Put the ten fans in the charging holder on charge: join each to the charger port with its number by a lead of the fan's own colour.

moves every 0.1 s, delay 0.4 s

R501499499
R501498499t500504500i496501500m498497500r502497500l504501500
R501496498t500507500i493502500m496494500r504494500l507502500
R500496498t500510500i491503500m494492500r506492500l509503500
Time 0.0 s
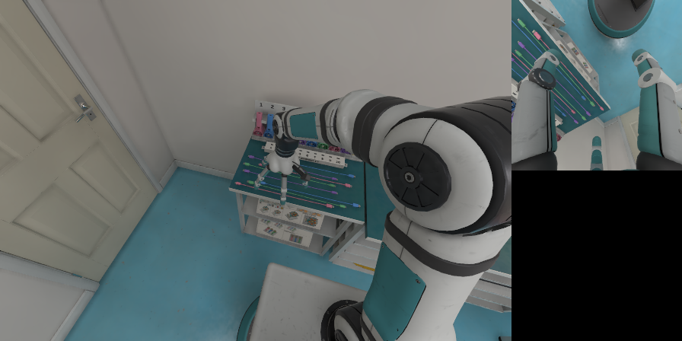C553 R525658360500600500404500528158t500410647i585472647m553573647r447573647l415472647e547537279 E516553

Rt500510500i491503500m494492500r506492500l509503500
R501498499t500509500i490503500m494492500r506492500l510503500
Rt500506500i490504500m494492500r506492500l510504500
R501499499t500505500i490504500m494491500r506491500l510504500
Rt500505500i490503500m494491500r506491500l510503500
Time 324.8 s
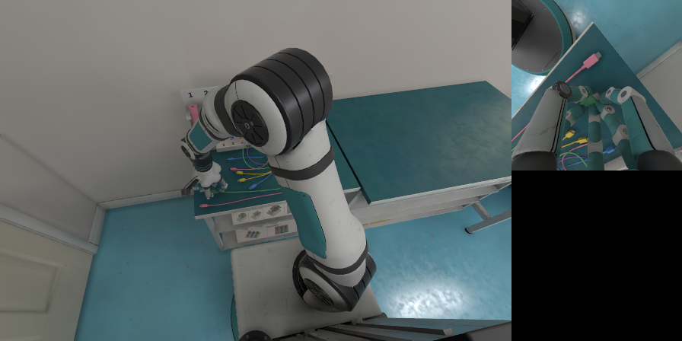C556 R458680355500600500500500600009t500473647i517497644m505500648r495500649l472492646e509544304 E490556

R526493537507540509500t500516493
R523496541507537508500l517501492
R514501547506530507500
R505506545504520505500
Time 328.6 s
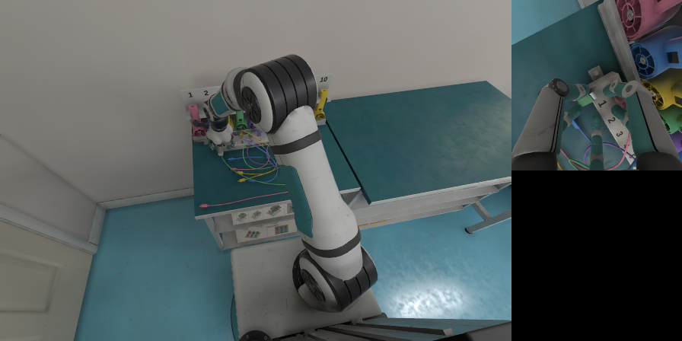C556 R465679405491597522594500535047t500469647i528491647m519526646r482525647l468490646e512555323 E490556

R503476490i515495506l490497505
R502484493t500492503
R501494497m502503501
hold
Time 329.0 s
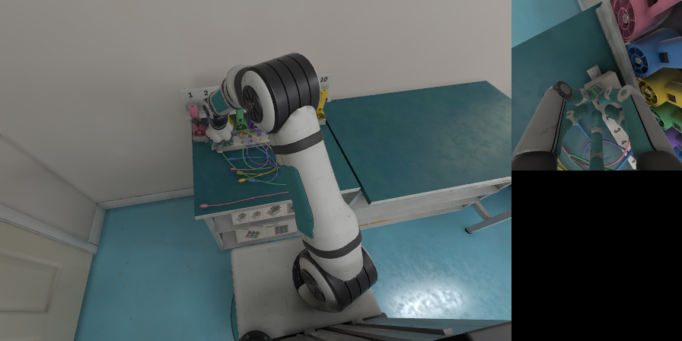C556 R465676406491597523594500535021t500479643i514496641m511516641r491512641l481494641e513553321 E490556

hold
hold
R501501498504493502500t500502500i498500500m499498500r501498500l501500500
R501503497508486504500t500504500i496501500m498497500r502497500l504501500
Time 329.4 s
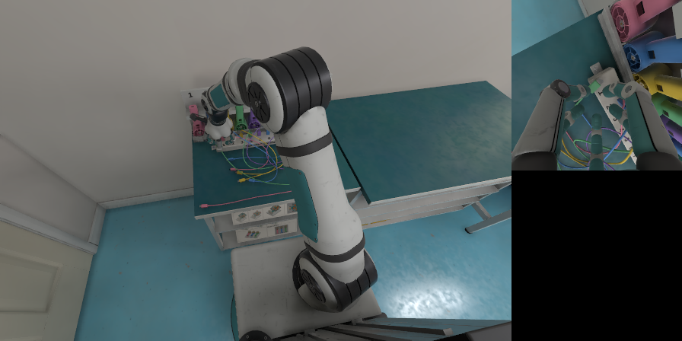C556 R466669403491597523594500535042t500470647i528491646m517524647r483523647l472491646e515550318 E490556

R500504496513480504500t500504499i495502498m497496498r503496498l504501499
R499505495516476503500t500501500i499501500m499499500r501499500l500500501
R499505495517478501500l499500500
R500505497516482499500t500504499i496501499m497496499r503496499l505502499
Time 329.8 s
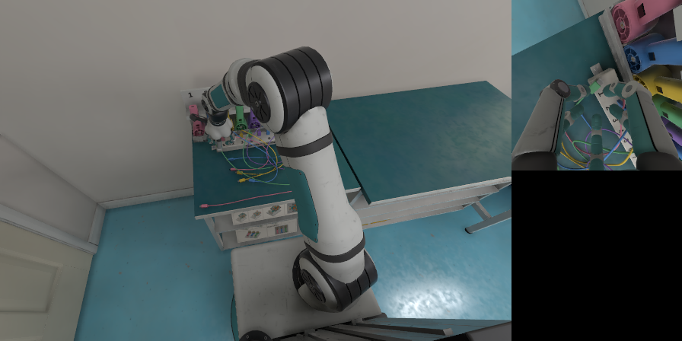C556 R466670403489596524592501539043t500470647i528491647m517524647r483524647l471491646e515549317 E490556

R499505497515483498500t500501500i499500500m500499500r500499500l501500500
R500506497517483496500l501500500
R500508498520481494500m501502501r499502501
R499510498522480492500
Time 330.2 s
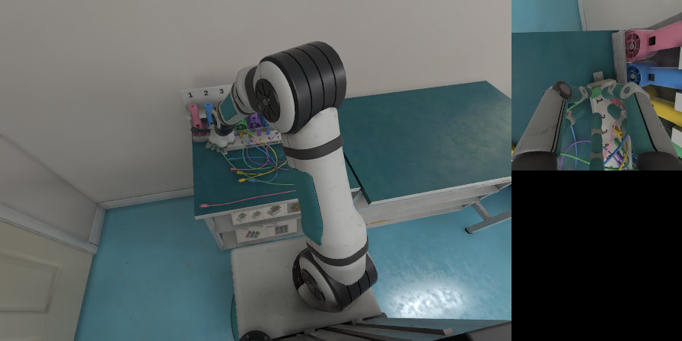C556 R464672402476589539575492565037t500473646i525492646m516521646r484521646l473491646e518546314 E490556

R500511500523482490500
R501509501520486491500
R501506500515490493500
R501507499508495496500
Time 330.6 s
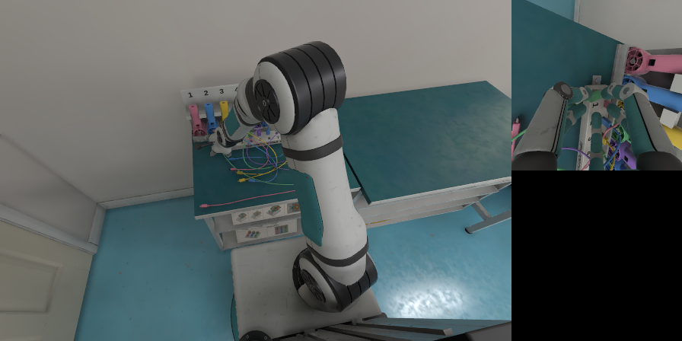C556 R464675402468578553554468578034t500475646i524492646m515520646r485520646l475492646e517546314 E490556

R501509499503498498500
R501509500
R501506500t500501500m499499500r501499500
R501504500501501501500m499499499r499497499
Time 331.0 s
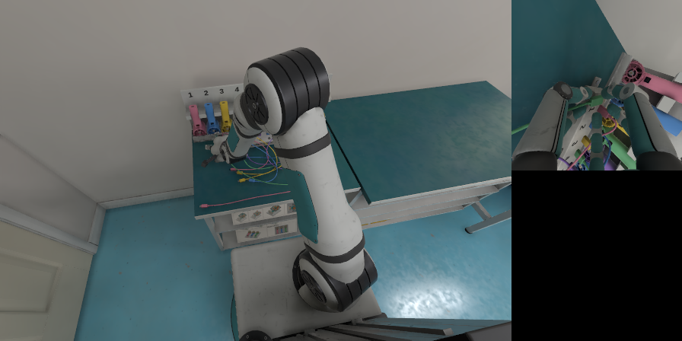C556 R463679402465565567530440574035t500475646i524492646m515521647r485521647l475492646e513550317 E490556

R500503500502500502500t500504498i495502498m496495497r501493497l505502498
R500502500503500503500t500507497i490503496m494491495r503489496l510503496
R500501501503500503500t500508497i489504495m493490495r505487495l511503495
R499500502504500503500t500506498i491503496l509503496
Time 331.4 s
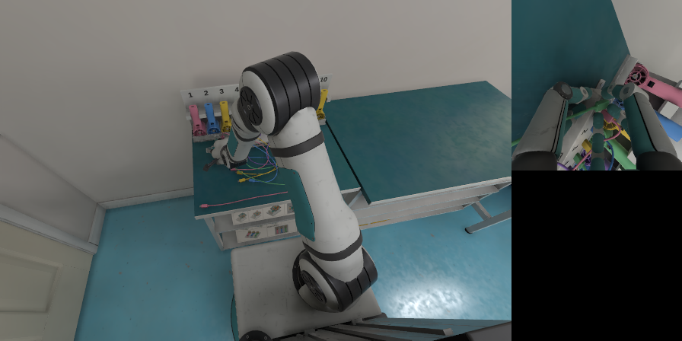C556 R463682402465564568528437573035t500475646i524492646m515521647r488523646l475492646e512552319 E490556

R499500502504500503500t500502499i496501498m497496498r501493497l505503498
R499500502504500503500t500499500i498501499m499499500r499497499l501502500
R499500503505500503500t500501500i496502499m498497499r501496499l502503500
Ri495502498m498497499r502495499l503504499
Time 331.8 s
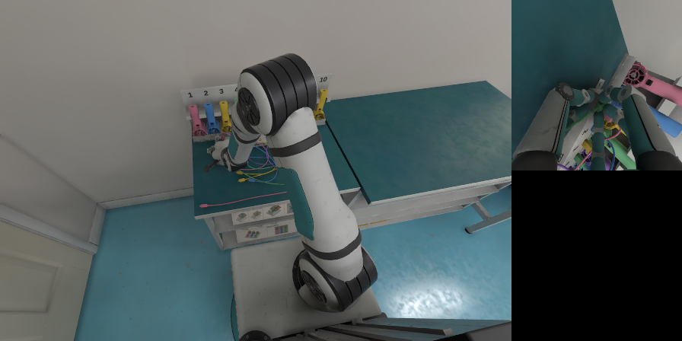C556 R463682403463560571529435570020t500481644i517494643m510514643r492517644l482493643e511553320 E490556

Rt500503499i494503497m497496498r503495498l504505498
Rt500504498i493503496m496495497r504493496l506505497
Rt500504498i493504496m496495497r504493496l506505497
R498500504
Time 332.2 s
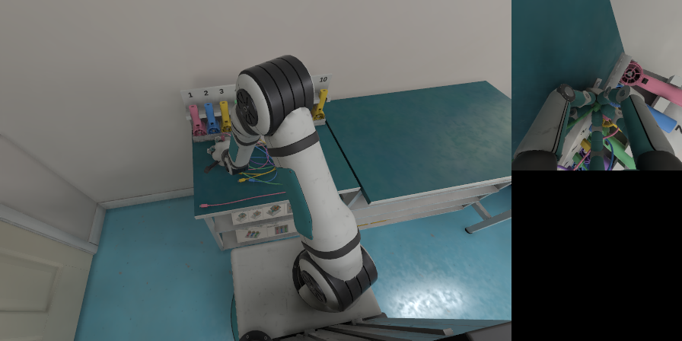C556 R463682403462555574531432566014t500483643i515494643m508511642r491512642l486492642e510554322 E490556

Rl504505498
R498499504501500502500
R498498504
R498496504r505493496
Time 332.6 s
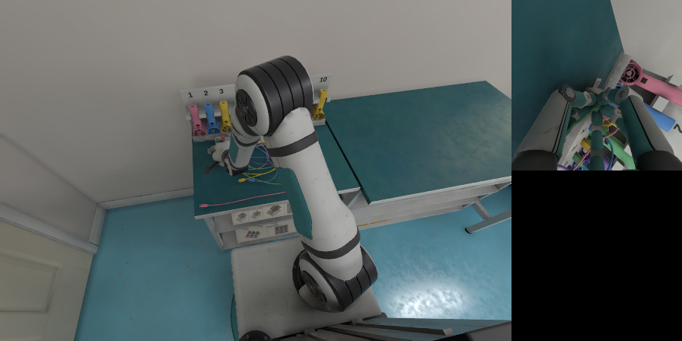C556 R463682403462554575531431566012t500485643i514494643m508511642r492512643l487493642e510555322 E490556

R498494504
R499492504l504506498
R499489504l503507498
Rm498497498r506494495l503509498
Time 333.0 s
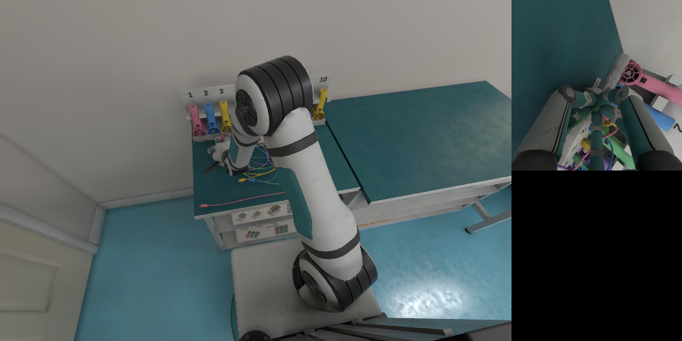C556 R463681403462554575531431566012t500485643i514494643m507510642r492512643l487493642e510554322 E490556

R500495502t500503499l503507498
Rt500499501i497503498m500499500r504496497l499503500
R501498499i497503499m500499500l499501501
hold
